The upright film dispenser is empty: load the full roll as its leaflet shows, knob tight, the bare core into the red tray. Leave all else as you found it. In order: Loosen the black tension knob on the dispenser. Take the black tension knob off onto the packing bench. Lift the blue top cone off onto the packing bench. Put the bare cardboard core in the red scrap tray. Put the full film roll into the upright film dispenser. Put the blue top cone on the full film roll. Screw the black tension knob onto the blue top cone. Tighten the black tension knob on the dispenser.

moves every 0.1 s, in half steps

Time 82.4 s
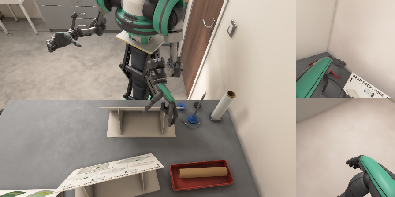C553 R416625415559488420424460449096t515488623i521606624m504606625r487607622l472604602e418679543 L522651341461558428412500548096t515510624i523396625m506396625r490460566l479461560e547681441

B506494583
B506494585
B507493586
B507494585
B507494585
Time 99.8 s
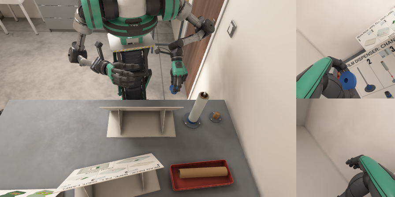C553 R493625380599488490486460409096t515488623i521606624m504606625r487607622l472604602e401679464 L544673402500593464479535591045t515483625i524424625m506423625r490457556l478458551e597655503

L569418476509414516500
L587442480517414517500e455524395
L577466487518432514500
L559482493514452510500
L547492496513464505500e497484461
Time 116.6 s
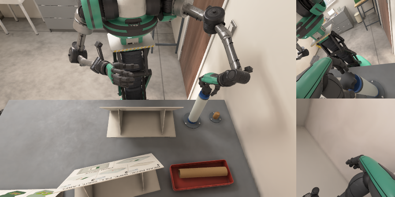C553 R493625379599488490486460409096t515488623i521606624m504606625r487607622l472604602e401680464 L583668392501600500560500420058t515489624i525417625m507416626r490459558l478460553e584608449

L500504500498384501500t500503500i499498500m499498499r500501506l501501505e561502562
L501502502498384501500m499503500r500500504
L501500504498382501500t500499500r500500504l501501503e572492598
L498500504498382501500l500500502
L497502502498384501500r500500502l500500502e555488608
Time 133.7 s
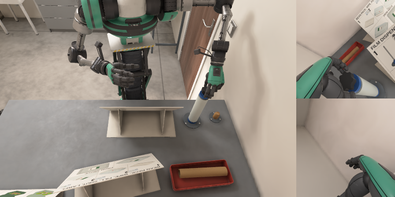C553 R493625380599488490486460409096t515488623i521606624m504606625r487607622l472604602e400679464 L583670393500600500502500600058t515489624i524417626m507417625r490459566l478461559e609606497

L500498500499410498500
L499498498499402498500
L499498498499396498500
L499498498500390500500e476482411
L499498498500386500500
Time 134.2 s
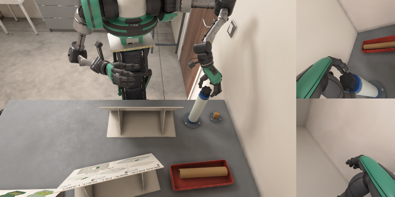C553 R493625380599488490486460409096t515488623i521606624m504606625r487607622l472604602e400679464 L583670392499600499422500562058t515489624i524417626m507417625r490459566l478461559e606605485

L499498498502384499500e456484394
L498502501503384498500
L498500501503386498500e447498408
L497498502503386500500e446498421
L497498502503386500500e441484427
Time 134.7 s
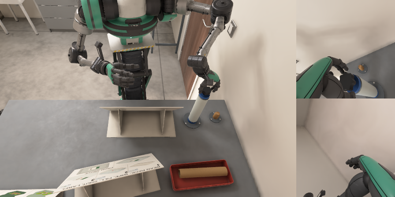C553 R493625380599488490486460409096t515488623i521606624m504606625r487607622l472604602e401680464 L583670392500600499407499464058t515489624i524417626m507417625r490459566l478461559e595603461

L497500502503386500500e439478435
L497494502503390500500e446484448
L497496502501426502500
L498498501
hold
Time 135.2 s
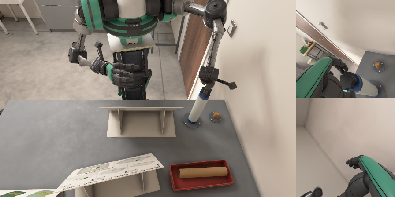C553 R493625379599488490486460409096t515488623i521606624m504606625r487607622l472604602e401680464 L582670392500600500447500415058t515489624i524417626m507417625r490459566l478461559e585601451

hold
hold
L499500498502500499500
L499500498t500495500i500504500m500505500
L500498500500502500500t500490500i500510500m500511500
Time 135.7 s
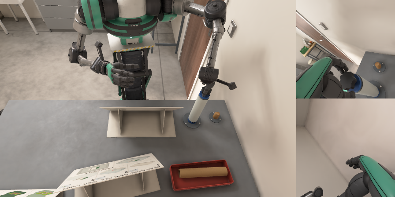C553 R493625380599488490486460409096t515488623i521606624m504606625r487607622l472604602e401680464 L582669392500600501446501416052t516487625i524419626m507420625r490459566l478461559e584601450

Lt499488500i500511500m500512500
Lt499489500i500513500m500512500
Lt500496499i499505499m499503499
Lt502478494i498511497m499511496r500500498l501500499
L498502497500522500500t504461486i497519494m499518492r500500497l501500497
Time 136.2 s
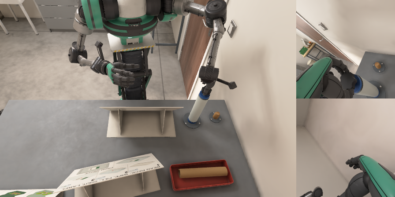C553 R493625380599488490486460409096t515488623i521606624m504606625r487607622l472604602e401680464 L583669393500600500444500417039t515480624i524427626m506426626r490459565l479461559e584601451

L499500498500564500500t505455482i497523493m499522491
L500500500500596500500t504457482r500500497l501500498e529468538
L500500500500612500500t504456481i497526492m500524490r500500497l501499498
L502502499500616500500l500500498
L502502499500614500500r500500497l500500498
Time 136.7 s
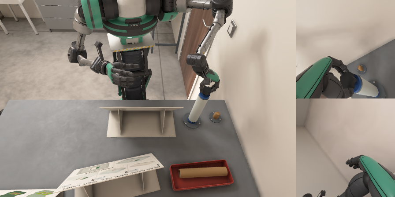C553 R493625380599488490486460409096t515488623i521606624m504606625r487607622l472604602e400679463 L582669393500600500400500493038t515479624i523427626m506426625r490460561l479460555e593595461

L502504499500614500500
L502504499500614500500r500499497l500499498
L500504497501614502500
L500506497501614502500e543546599
L502506499500610500500r500499498l500499498
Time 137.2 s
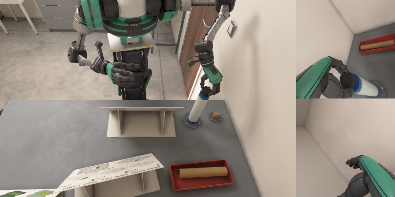C553 R493625380599488490486460409096t515488623i521606624m504606625r487607622l472604602e400679463 L582669393500600501443499582038t514480624i523427625m506427625r490459558l478459552e606600485

L502506499500602500500
L500506497501594502500
L502506499501588502500
L502506499501582502500i498524493m499523491r499499499
L502506499501580502500
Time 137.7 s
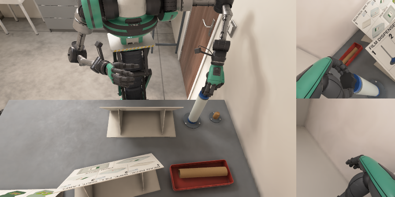C553 R493625380599488490486460409096t515488623i521606624m504606625r487607622l472604602e400679464 L583669393501600500522499598038t515480624i524428625m505427625r490458556l478458551e609606497

L502506499501580502500
L500506497501584502500e497524465
L500504497502590503500
L502504499502602503500
L500504497502610503500
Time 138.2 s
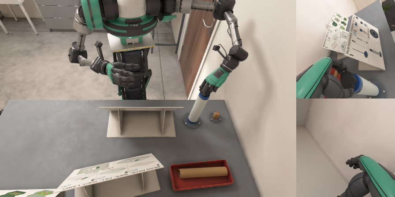C553 R493625380599488490486460409096t515488623i521606624m504606625r487607622l472604602e401680464 L583669393501600499587499549037t516480624i525428625m505428625r489457556l478458551e607610487

L500502497504614502500
L500502497503616500500
L500502497503616500500
L500500497503616500500e431498392
L500498497503616500500
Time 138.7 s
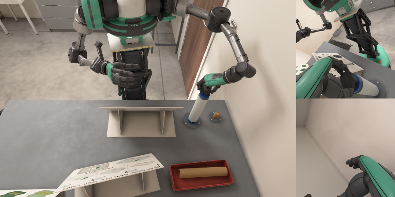C553 R493625380599488490486460409096t515488623i521606624m504606625r487607622l472604602e401680464 L583669393500600499586499449037t516479624i525427626m505427625r489457556l478458551e595613460

L500498497504614499500
Re497502500 L502498499504614499500t503456481i496526492m501523491e438480441
L502496499503598498500e456466462
L502496499502556499500
hold
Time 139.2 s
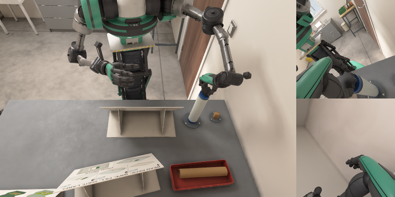C553 R493625380599488490486460409096t515488623i521606624m504606625r487607622l472604602e400679463 L583670393500600500527500404038t515479624i525427626m506427626r489457556l478458551e583608448

hold
hold
Lt503471491i497516496m500515495
L500496497502496499500t501495499i500503499m500503499
Lt500501500i500499500m500499500
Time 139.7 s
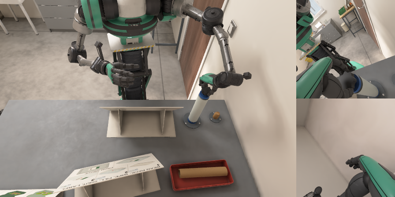C553 R493625380599488490486460409096t515488623i521606624m504606625r487607622l472604602e400679463 L583670392500600500527500404040t514480624i525426626m506425626r489457556l478458551e582608448

L502496499500496500500t500502500i500499500
L502496499500494500500t501502500i500499500m500499500
L500498500500484500500t501502500i500499500m500499500
L497500500500446500500t501507500i500494500m500495500r500501502l500501502
L497502500500408500500t500509500i499490499m500490499r500501503l500501503e531508530
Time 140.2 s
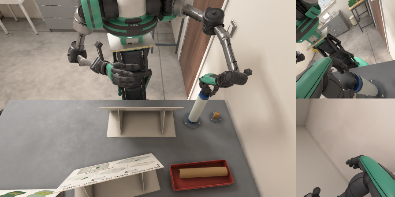C553 R493625380599488490486460409096t515488623i521606624m504606625r487607622l472604602e400679463 L583669392500600500552500414051t515486624i525420626m506420626r490458557l478459552e584609449

L501502502500390500500t500506500i499493499m500493499r500502507l501502506
L501500502498386501500i499499499m500499499l501501504e564496570
L500500503498384501500i500502500r500500503l500500502
L498500504500384503500r500500502l500500502
L497498502500384503500m500501500r500500502e560490605
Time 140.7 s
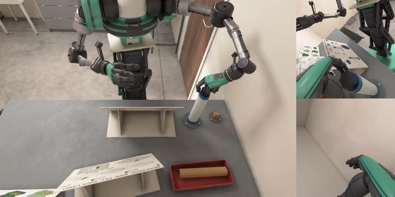C553 R493625380599488490486460409096t515488623i521606624m504606625r487607622l472604602e400679463 L583670392501600501600499500058t515490624i524417625m506416625r490460563l478460557e599609467

L498498501497384502500t500499500
L497500502497384502500r500500502l501500502
L497502502498388501500
L497500502498398501500e516490574
L497498500498410501500
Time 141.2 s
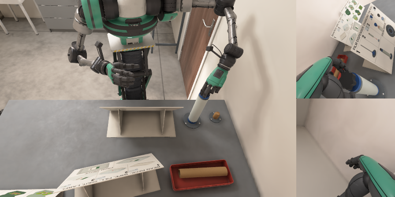C553 R493625380599488490486460409096t515488623i521606624m504606625r487607622l472604602e400679463 L583670393501600501556499583057t515489624i524417625m506417625r490460566l479460559e608607491

L497498500498418501500
L497500500498420501500
L497500500497420500500e503508515
L498500501499418498500
L500500500500410500500
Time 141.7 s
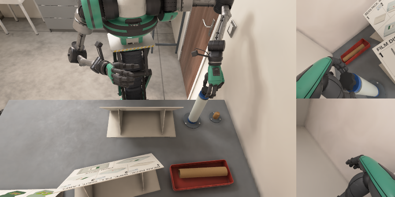C553 R493625380599488490486460409096t515488623i521606624m504606625r487607622l472604602e400679463 L583670393500600500485500599057t515489624i524417625m506417625r490460566l479460559e609607497

L500498497499402498500
L499498498499394498500
L499498498500388497500
L499500498502386499500
L500500500502384499500
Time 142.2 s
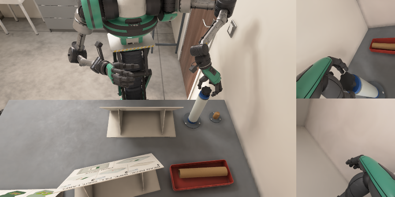C553 R493625380599488490486460409096t515488623i521606624m504606625r487607622l472604602e400679464 L583670392499600499410500543057t515489624i524417625m506417625r490460566l479460559e604604479

L498500501502384499500e451498400
L498498501502386499500
L497498502503386500500e446496421
L498500504504386502500e441482427
L497498502503386500500e438474434
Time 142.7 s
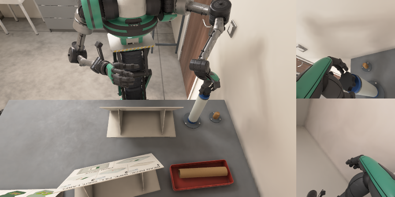C553 R493625380599488490486460409096t515488623i521606624m504606625r487607622l472604602e400679464 L583670392500600499417499444057t515489624i524417625m506417625r490460566l479460559e592603458

L496496501503392500500e446486448
L497496500503432500500
L498498501501474502500
L500498503
L500498503500500500500
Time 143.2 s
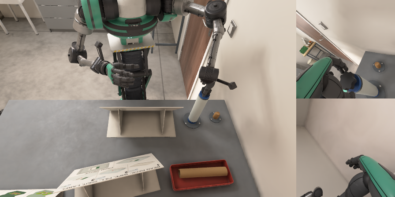C553 R493625380599488490486460409096t515488623i521606624m504606625r487607622l472604602e400680463 L583670393500600500447500415057t515489624i524417625m506417625r490460566l479460559e585601451

hold
L500500500t500497500i499503500m500502500
L500500500500502500500t500491500i499509500m500508500
Lt500488500i500512500m500512500
L500500500500502500500t500489500i500512500m500512500
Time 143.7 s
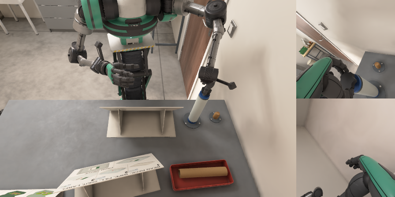C553 R493625380599488490486460409096t515488623i521606624m504606625r487607622l472604602e400679463 L583670393500600500446500416041t515481624i524425625m506425625r490460566l479460559e585601451

Lt500494500i500499500m500505500
Lt501485497i499507499m500506498r500500499l500500499
L499500498500508500500t503468490i498515496m500513495r500500497l500500497
L502502499500546500500t505456481i498523493m499521491
L503502500500586500500t504458482r500500497l501500497
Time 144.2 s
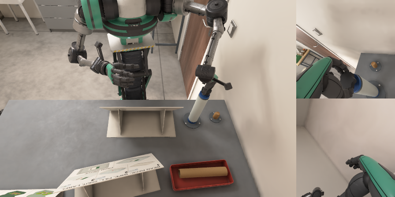C553 R493625379599488490486460409096t515488623i521606624m504606625r487607622l472604602e400679463 L582670392500600500428500430038t515478624i524426625m505426625r490460563l478460557e586600452

L503500500500608500500t505456482i497526493m500524491r500500497l501499498e536468548
L503502500500612500500l501499498
L502502499500614500500t506456481i497525493m500523491r500499497l500500498
L502504499503614500500
L502504499502614499500r500499497l500500498
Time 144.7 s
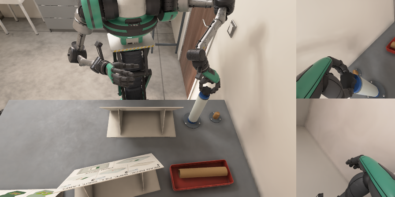C553 R493625380599488490486460409096t515488623i521606624m504606625r487607622l472604602e400679463 L583670393500600500403500526038t514479624i524427625m505427625r490459559l479460554e597596468

L502504499500614500500
L500506497501614502500e547540601
L502506499500612500500r500499498l500499499
L502506499500606500500
L500506497501600502500
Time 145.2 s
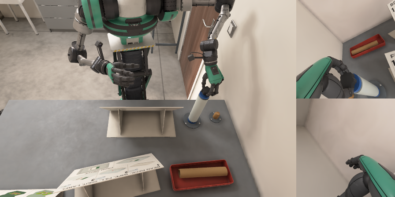C553 R493625380599488490486460409096t515488623i521606624m504606625r487607622l472604602e400679463 L583670393501600501470500595038t515479624i524427625m505427625r490458556l478459552e608604492

L500506497501592502500
L500506497501584502500
L500506497501580502500
L503506498501580502500
L502506496502582503500
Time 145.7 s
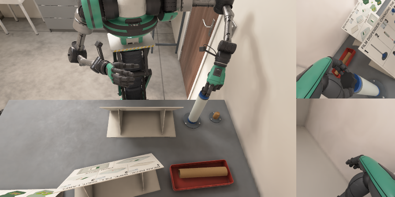C553 R493625380599488490486460409096t515488623i521606624m504606625r487607622l472604602e400679463 L583669393501600500545499590038t516479624i524427625m505427625r490458556l478459552e609607496

L500506497502584503500
L500504497502594503500
L500504497501604502500
L500502497501612502500e468506400
L500502497504614502500
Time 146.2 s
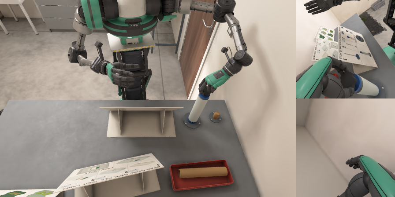C553 R493625380599488490486460409096t515488623i521606624m504606625r487607622l472604602e400679464 L583670392501600499598499519037t517479624i524427625m505428625r490458556l478459551e605609479

L500500497504614502500t502455480m500521492r500499500l500499499
L502500499503614500500e435506391
L502498499503616500500
L502498499503610500500t500456481i498526492
L500496500503574500500
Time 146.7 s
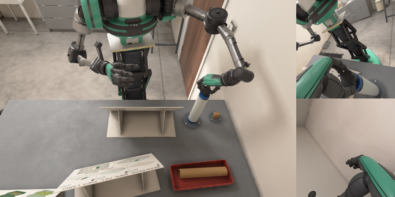C553 R493625379599488490486460409096t515488623i521606624m504606625r487607622l472604602e400679464 L582670392499600499570500429037t524478624i524425626m504428625r490457556l478458551e589611454

Lt494458482i498528492
L505496504502508499500t491457482
L505496504
Lt490457481
Lt493464487i498523494m502517494
Lt495486497i499509499m501507498
Lt500501500i500499500m500499500
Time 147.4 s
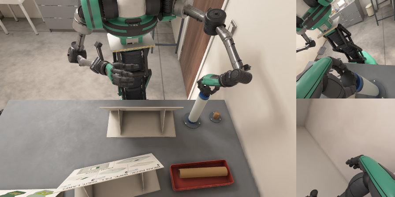C553 R493625379599488490486460409096t515488623i521606624m504606625r487607622l472604602e400679463 L582670392500600500566500425037t524478624i523424626m504428625r490457556l478458551e587611452

L504494502t500501500
Lt500501500i500499500m500498500
Lt500502500i500499500m500499500
L501494502t499505500i500496500m501497500r500500501l500501501
L498484501t496511500i500490499m502491499r500502503l501502503e498486497
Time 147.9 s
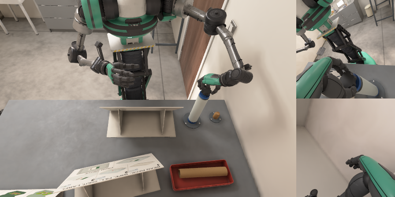C553 R493625380599488490486460409096t515488623i521606624m504606625r487607622l472604602e400679463 L583669392500600500565500424045t523482624i524421626m503423626r490457556l478458551e587611452

L498470501t494514500i500487499m502483499r500503504l501502505
L501446504500494500500t494516500i500485499m502482499r500503504l500501503
L504430509497482500500t496513500i500488500m501488500r500501506l501501505
L511446522492458503500t497508500i500495500m501496500
L518476536488434504500i500501500l501501504e573488600
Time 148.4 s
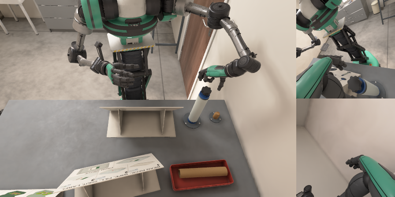C553 R493625379599488490486460409096t515488623i521606624m504606625r487607622l472604602e400679463 L584656394500600497576498435085t516502624i524402625m506403625r490460564l479461558e592605458

L523496543485420506500i500502500r500500502e578498621
L521502544483416507500r500500501l500500501e569506635
L516502540483414507500
L508500536484414509500
L502494530483414510500
